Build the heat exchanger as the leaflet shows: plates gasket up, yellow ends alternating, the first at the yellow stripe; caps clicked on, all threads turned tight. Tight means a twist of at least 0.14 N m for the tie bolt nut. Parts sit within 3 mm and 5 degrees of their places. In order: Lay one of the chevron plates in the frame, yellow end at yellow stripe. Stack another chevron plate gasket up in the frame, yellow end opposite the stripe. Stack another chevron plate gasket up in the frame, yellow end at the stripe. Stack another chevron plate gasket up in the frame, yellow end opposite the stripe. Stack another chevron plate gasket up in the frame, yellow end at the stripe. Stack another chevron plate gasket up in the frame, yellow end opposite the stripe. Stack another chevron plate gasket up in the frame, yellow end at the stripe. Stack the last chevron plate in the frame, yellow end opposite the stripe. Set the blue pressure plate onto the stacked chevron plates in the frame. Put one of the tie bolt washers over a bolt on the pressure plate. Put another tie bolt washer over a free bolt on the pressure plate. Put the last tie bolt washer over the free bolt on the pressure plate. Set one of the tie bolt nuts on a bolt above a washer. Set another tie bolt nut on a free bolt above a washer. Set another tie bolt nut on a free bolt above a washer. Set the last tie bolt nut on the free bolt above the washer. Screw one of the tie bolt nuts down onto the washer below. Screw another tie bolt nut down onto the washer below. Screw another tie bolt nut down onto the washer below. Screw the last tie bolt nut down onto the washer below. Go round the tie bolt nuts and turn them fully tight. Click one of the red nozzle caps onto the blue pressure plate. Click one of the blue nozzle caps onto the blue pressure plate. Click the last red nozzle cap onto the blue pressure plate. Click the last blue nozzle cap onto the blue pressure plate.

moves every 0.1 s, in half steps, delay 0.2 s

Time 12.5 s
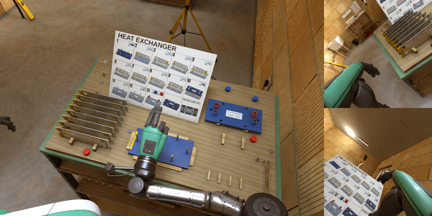C554 R499676360522547585512412545092t515493624i523598625m506601625r490540566l479539560e567657281 L372693352500600500474500403079t515501624i523409625m506406625r490460566l479461560e350696264

R399532523500498498500l500500501e407530552 L593504589t500487500i500511500m500512500e483436590
R423526516r500500501l500500501e427524534 L590504587t500489500i500512500m501512500e496440593
R457514509 L584502583504498499500t500490500i500512500m501512500e517460592
R485504503 L579504582t500491500i500513500m500512500e544494591
L584504585502498498500t500491500i500512500m500512500
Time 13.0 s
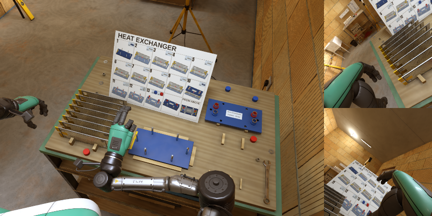C554 R473685367523547586511412545090t515495624i524600625m506599625r490540566l479539560e541666298 L398695377499600499474499403038t515481624i523429626m507427625r490460566l479461560e346679292

L591506589t500490500i500506500m500505500
L597504592t500490500i500504500m500506500
L599504593t500498499i500503499m500503499r500499499l500500499
L592504587t500497499i500504499m500506499r500500497l500500498
L582504577t500500499i500501500m500501500r500499500l500500499
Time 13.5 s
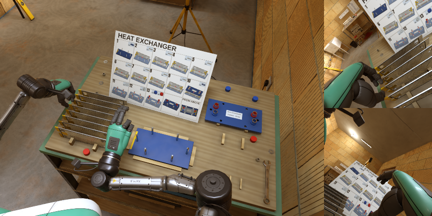C554 R473685367522547586511412545090t515494624i524600625m506599625r490540566l479539560e541666299 L422696400500600499475499403013t515468624i524440626m506439625r490460566l479461560e369683316

L562502556t500495499i500501499m500501499r500500499
L540500535t500495499i500501499m500501499r500499498l500499498
L519500516t500501501i500499500m500499500r500500501l500500501
Lt500501500i500500501m500501500r500500501l500500501
Lt500499500i500501500m500502500r500500498l500500499
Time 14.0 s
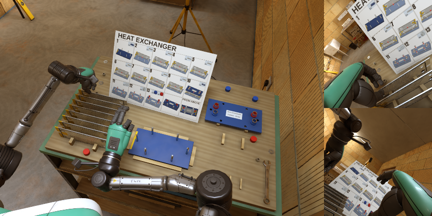C554 R473685367522547586511412545090t515494624i524600625m506599625r490540566l479539560e541666299 L436697413499600499474499403007t515464623i523443624m506441624r490459564l479461558e384680325

Lt500500501i500499501m500500501r500500501l500500501
Lt500498500i500500499m500499500r500500501l501500500
L504504501t500501501i500498501m500498501l500500502
L508512502i500499500
L510526500
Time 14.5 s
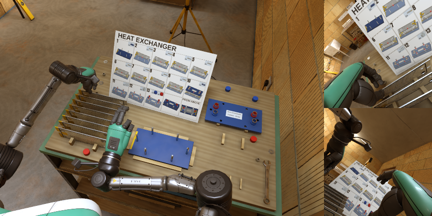C554 R473685367522547586511412545090t515494624i524600625m506599625r490540566l479539560e541666299 L437697413500600500474500403008t515465624i524442625m506441625r490460566l479461559e385680325

L512536501i500501500m500501500
L512534503t500495500i500505500m500505500
L506524501m500505500
L502514500t500495500i500506500m500505500
Lt500495500i500505500m500506500
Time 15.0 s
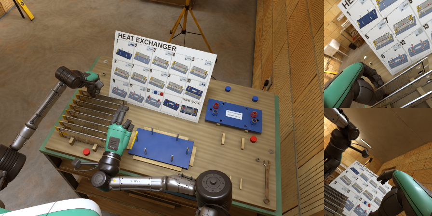C554 R473685367522547586511412545090t515494624i524600625m506599625r490540566l479539560e541666299 L439704414500600500474500403003t515463625i524445626m507444626r490460566l478461560e386683324

L500502500t501493497i499504498m499504498l501500499
Lt502478490i497509495m499509494r500500498l501500498
L500500500t504466482i496515492m498514491r500500497l501500497
L500494500t505465480i496517491m499516490
L500480498t505466482r500500497l500500497
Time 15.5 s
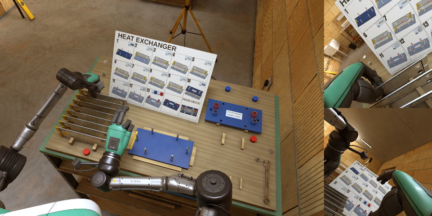C554 R473685367522547586511412545090t515494624i524600625m506599625r490540566l479539560e541666299 L439705414500600500474500403000t515459624i523447625m508447625r490460564l479461558e386683324

L500460498r500500497
L502436498i495517492l500500498
L505412495498500500500t505466481r500500497l501499498
L515412485492500500500
L531426470485500503500r499499497l500499498
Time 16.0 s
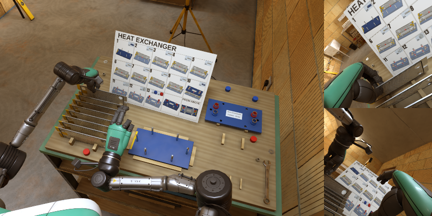C554 R473685367522547586511412545090t515494624i524600625m506599625r490540566l479539560e541666299 L440693413500600500475500403000t515459624i526448625m505447624r491460560l479460555e387678327

L547452451478500506500
L562476438472498506500
L570492431468500507500t506466481r500499499l500499498
L571496427467500509500
L569494427468500507500e553480509
